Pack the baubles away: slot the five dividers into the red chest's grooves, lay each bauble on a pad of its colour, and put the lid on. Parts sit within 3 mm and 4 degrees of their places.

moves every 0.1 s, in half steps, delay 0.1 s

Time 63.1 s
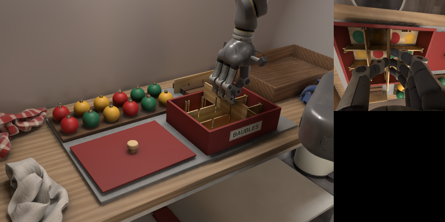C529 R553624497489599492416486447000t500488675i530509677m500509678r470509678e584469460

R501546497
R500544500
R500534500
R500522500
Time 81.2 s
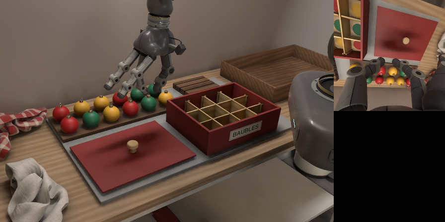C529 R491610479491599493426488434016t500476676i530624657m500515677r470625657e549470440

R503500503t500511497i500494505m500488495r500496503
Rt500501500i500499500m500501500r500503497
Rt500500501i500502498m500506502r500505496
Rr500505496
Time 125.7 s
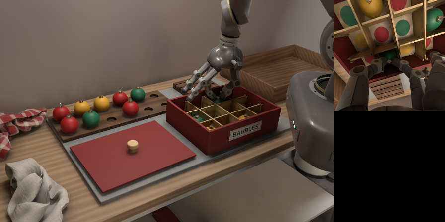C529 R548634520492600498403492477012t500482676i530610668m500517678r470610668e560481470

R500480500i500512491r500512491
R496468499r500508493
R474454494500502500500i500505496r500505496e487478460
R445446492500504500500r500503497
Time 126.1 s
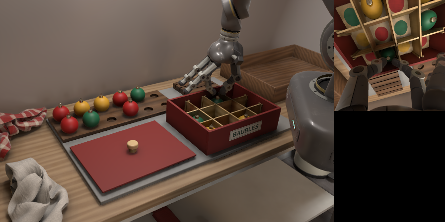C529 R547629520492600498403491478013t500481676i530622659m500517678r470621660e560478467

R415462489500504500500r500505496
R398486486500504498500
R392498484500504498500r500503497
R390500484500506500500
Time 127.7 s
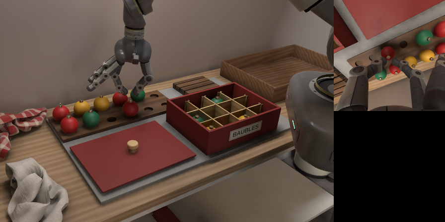C529 R474627510492600499401492489013t500481676i530624657m500517678r470625657e524494449

hold
hold
R500510500t500498500m500502500
R500520500
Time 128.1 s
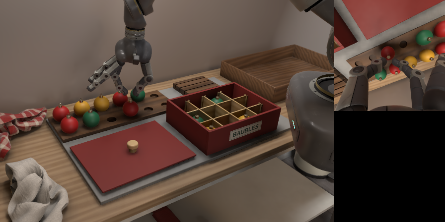C529 R475627510491600499401491489013t500481676i530624657m500517678r470625657e525494450

R500526500t500499500
R500526500
R500522500
R500512500
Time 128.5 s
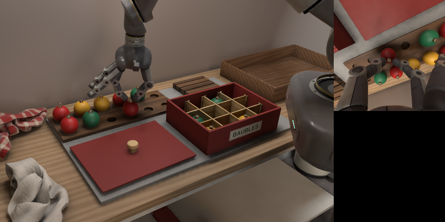C529 R475633510492600499401492489016t500479676i530624657m500519678r470625657e523497451

R500504500
hold
R500500500
hold
Rt500505500m500495500
hold
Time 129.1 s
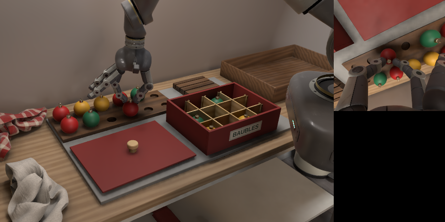C529 R474634510491600499401491489016t500479676i530624657m500519678r470625657e523498452

Rt500501500m500499500
Rt500503499i500499501m500497499r500497503
Rt500503499i500497502m500496499r500495505
Ri500497503m500496499r500494505
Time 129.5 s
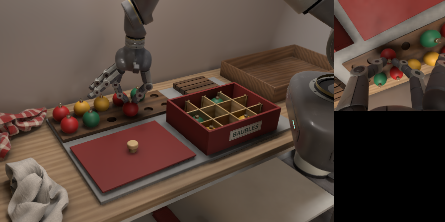C529 R475634510492600499401491489010t500482676i530624657m500516678r470625657e523498452

Rr500497502
Ri500495504
Ri500497502r500503497
Rt500503499m500496499
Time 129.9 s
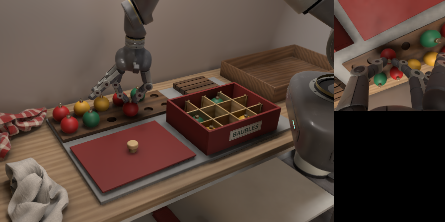C529 R475634510492600499401492489009t500483676i530621661m500515678r470615665e523498452

Rt500504499i500496503m500495498r500504497
Ri500494504r500503498
R500498500i500493505r500502498
hold
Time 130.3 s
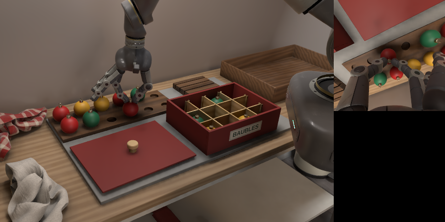C529 R475634510492600499401492489008t500483676i530614665m500515678r470617664e523498452

R500498500i500497502
R500496500r500496503
R500496500r500494504
R500496500
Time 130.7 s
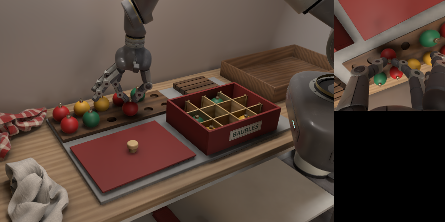C529 R474633510491600499401491489008t500483676i530611668m500515678r470615665e523497452

hold
hold
hold
R500504500
R500506500
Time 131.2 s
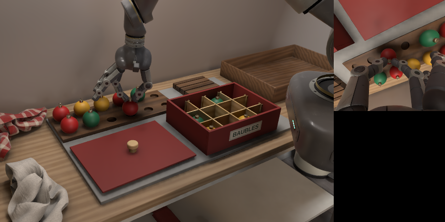C529 R474633510491600499401491489008t500483676i530610668m500515678r470610668e523497451

R500504500
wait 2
Rt500502499m500498499
Rt500499500m500499500
Rt500498500m500502500
Rt500497500m500503500
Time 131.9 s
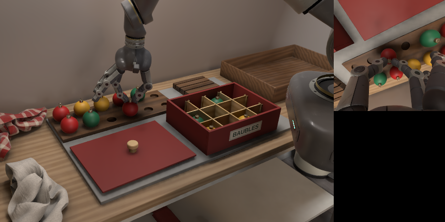C529 R474634510491600499401491489009t500483676i530610668m500515678r470610668e523498452

Rt500497500m500504500
Rm500502500
Rt500498500i500505497m500501500r500505497
Ri500509494r500509493
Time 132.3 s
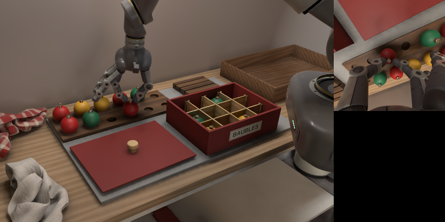C529 R474634510491600499401491489015t500480676i530610668m500518678r470610668e523498452

R500498500i500511492r500511492
R500494500i500508493r500509493
R500488500i500506495r500506495
R500478500e501490487
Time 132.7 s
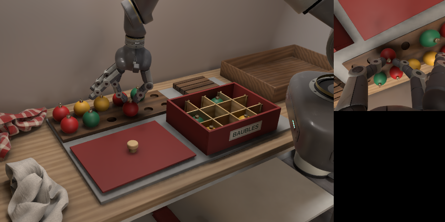C529 R474633510491600499401491489016t500479676i530621660m500518678r470622660e523497452

R500474500i500502498r500501499
R500476498r500504496
R502484500
Rr500504496
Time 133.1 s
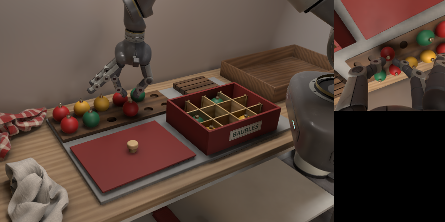C529 R474628510491600499401491489016t500479676i530622659m500518678r470622660e524495449

Ri500503497r500504496
Ri500503497
Ri500503497
R500504500i500503497
R500514500i500503497
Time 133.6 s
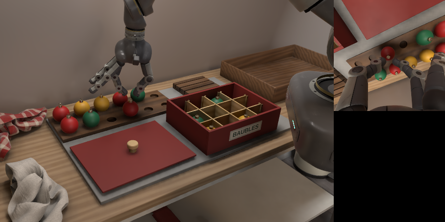C529 R475628510491600499401491489016t500479676i530618663m500518678r470622659e524494449

R500522500i500503497
R500526500
R500522500
R500514500
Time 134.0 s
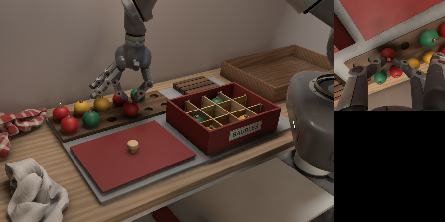C529 R475633510492600499401492489016t500479676i530616665m500518678r470622659e523497451

R500508500i500506495
hold
hold
Ri500505496
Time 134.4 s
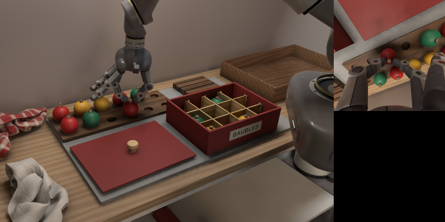C529 R475634510492600499401491489016t500479676i530618663m500518678r470622659e522498451

Ri500505496
Rt500502499i500506495m500498499r500503497
Rt500503499i500503498m500497499r500501499
Rt500504500i500503497m500496500r500503497
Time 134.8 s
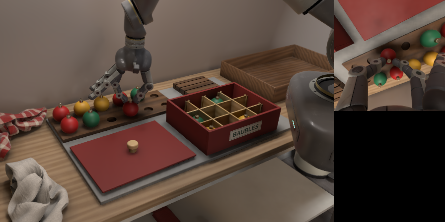C529 R475634510491600499401491489015t500480676i530623659m500518678r470622660e522498451

Rt500502500i500501499m500498500r500503498
Ri500499500m500498500r500501499
Rt500501500i500502498r500503497
Rt500502499i500501499m500498499r500499500
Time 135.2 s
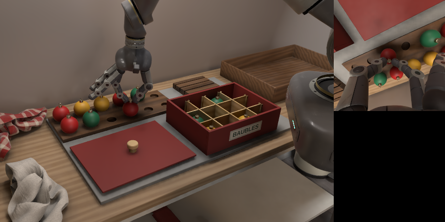C529 R475634510491600499401491489010t500482676i530620661m500515678r470622659e523498451

Ri500502498m500498499r500497502
Ri500501499r500496504
Rr500496503
Ri500502498
Rr500499500
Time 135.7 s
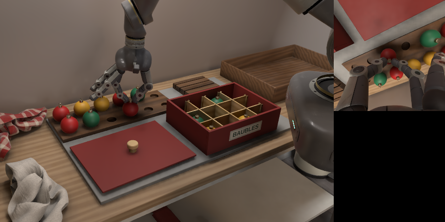C529 R475634510491600499401491489009t500483675i530618663m500515678r470620661e522498451

Rt500501500
Rt500502500i500502498m500496499r500506495
Ri500502498r500505496
R500498500t500503499i500502499r500504497
Ri500502498m500496499r500502498
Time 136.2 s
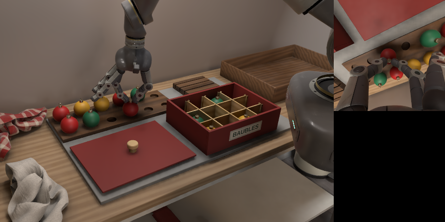C529 R475634510491600499401491489008t500483676i530614666m500514678r470614666e522498451

R500498500
R500496500i500500499r500501499
Ri500496503
R500496498i500494504
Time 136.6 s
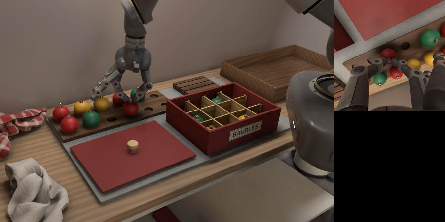C529 R474633510491600499401491489008t500483676i530615664m500514678r470612668e523498451

hold
R500498500
hold
hold
R504486499
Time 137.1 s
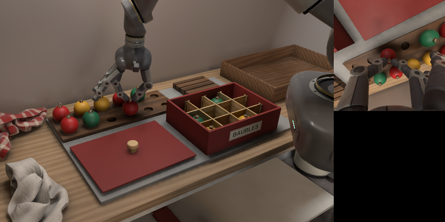C529 R474633510492600499401491489008t500483676i530610668m500514678r470612667e523497451

R508470500
R520446499
R532428497
R547422498
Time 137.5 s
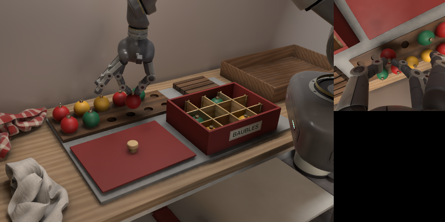C529 R477624510491600500401491489008t500483676i530610668m500514678r470612667e526492449

R561430498
R575450497
R585472495e544460486
R597488494
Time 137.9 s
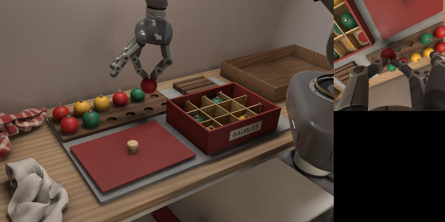C529 R492611509491600500401491489008t500483676i530610668m500514678r470612667e537479445

R605496494
R610500497
R610500495
R609500493
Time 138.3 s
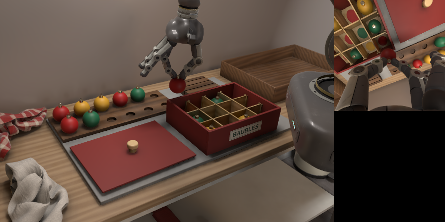C529 R516610508491600500401491489008t500483676i530610668m500514678r470612667e549472444

R607500494
R603500495
R595500495
R585502495
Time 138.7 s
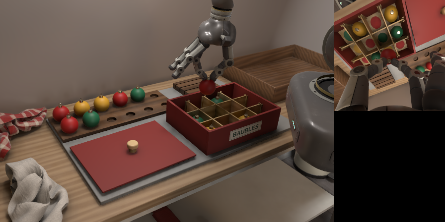C529 R539610506491600499401491489008t500483676i530610668m500514678r470612667e561466445

R573506496
R557514497
R543522498
R529520500
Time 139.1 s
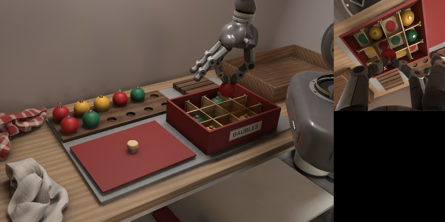C529 R554612505491600499401491489008t500483676i530610668m500514678r470612667e567464446

R516514500e492506510
R508506498
hold
R500500500
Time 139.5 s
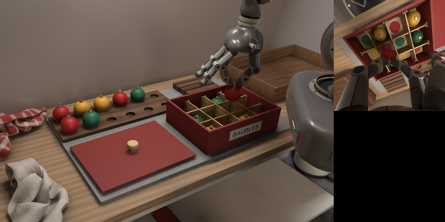C529 R557615505491600499401491489008t500483676i530610668m500514678r470612667e567465449

hold
R500502500
R500516500
R500532500
R498552500500502500500
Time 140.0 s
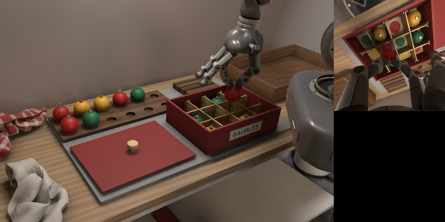C529 R557616505492600499401491489008t500483676i530610668m500514678r470612667e566466450

R500564500
R502560500
R500548500
R500532500
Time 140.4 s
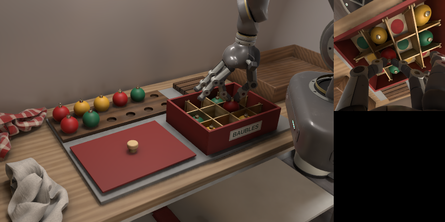C529 R557629505492600499401492490008t500483676i530610668m500514678r470612667e563472460

R500520500
R500508500
hold
hold
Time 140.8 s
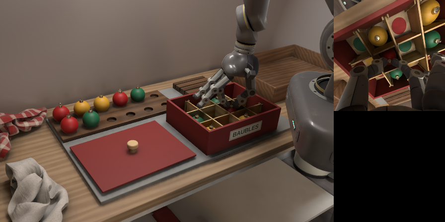C529 R557634505492600499401492490008t500483676i530610668m500514678r470612667e563475465

R500500500m500497499r500503498
Rt500501500m500499500r500501499
Rt500499500m500501500r500501500
R500496500t500498500m500502500
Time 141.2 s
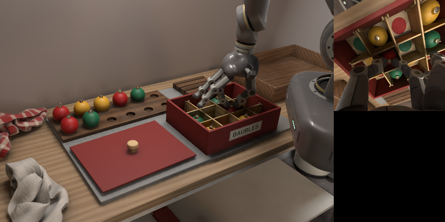C529 R557634505491600499401491490008t500483676i530610668m500514678r470613667e563475465

R500490500
R500480500i500501499
R496468501i500508495r500506495
R476454503500502500500i500511492r500510492
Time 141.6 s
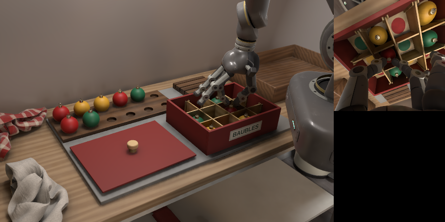C529 R557631505491600499401491490012t500481676i530610668m500516678r470612668e564474463

R449448510500504500500i500511492
R422464518500508498500i500506495m500501500r500509493
R403484522500510498500r500505496e442516479
R395496524500510500500i500504496r500505496e435524486
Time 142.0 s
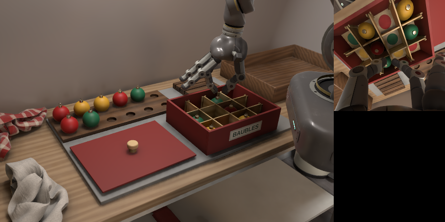C529 R544622508492600500400492495012t500481676i530622660m500516678r470621661e559471454

R394500522500510500500
R394500522500510500500i500502498
R394500522500512502500i500504496
R394500522500510502500i500503497r500501499
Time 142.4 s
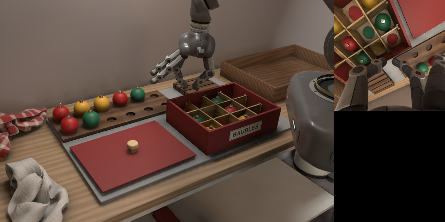C529 R520622514492600500400492503013t500481676i530621660m500517678r470624658e545477452

R395500524500510502500i500504496
R395500524500510502500i500503497
R397500524500510500500
R396500522500510500500e447552494
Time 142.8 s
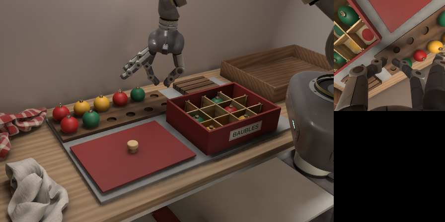C529 R497622519492600500401492511013t500481676i530621660m500517678r470625657e533486451

R396500522502510502500i500503497e450554495
R400502521502510502500e457554502
R409506523500510502500e463556509
R426514519500508502500i500503497e470554511
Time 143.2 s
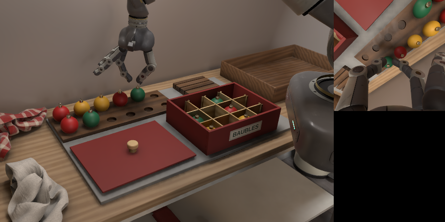C529 R474622524493600501402493519013t500481676i530620661m500517678r470625657e522498451

R445520513500504502500e478546509
R468520505i500503497
R488518503i500503497
Ri500503497
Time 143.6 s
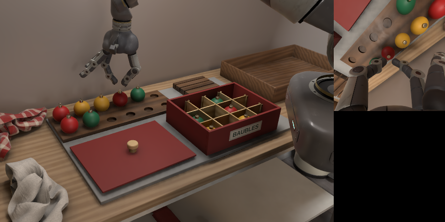C529 R464626526493600501403493522013t500481676i530618663m500517678r470625657e516509453

R500502502i500503497
R500500500
Ri500505496
R500500500500502500500t500498500i500506495m500501500
R500508500
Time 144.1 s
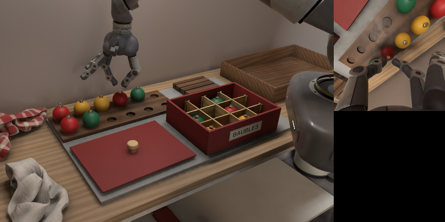C529 R464627526492600501403492522013t500481676i530616665m500517678r470625657e516509453

R500520500i500505496
R500526500i500505496m500501500
R500528500i500505496
R502522500i500503497
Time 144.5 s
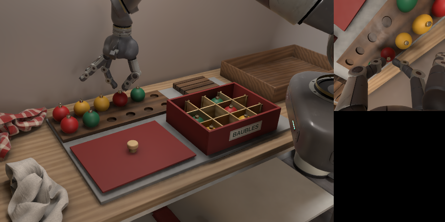C529 R464631526493600501403492523015t500479676i530622660m500518678r470625657e516512454

R502512500
hold
R500502500
hold
